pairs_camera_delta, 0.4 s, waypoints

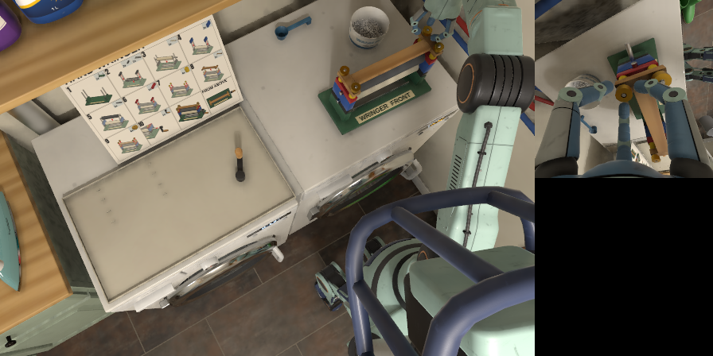R 432 -401 1085, -1 29 96, -40 88 -26, 35, tips 0 -26 146, 22 13 147, -22 13 146. Base. Camera 1125, 0 -29 -96

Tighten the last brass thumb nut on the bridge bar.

position x=+0 y=-1 z=+0 rotation rx=-0.4 ry=+0.1 rz=+0.4 grip=-7 thumb thumb_x=+0 thumb_y=+6 thumb_z=+0 index index_x=-5 index_y=-3 index_z=+0 middle middle_x=+4 middle_y=-3 middle_z=+0 | base forward=+0 left=+0 turn_left=+0.0
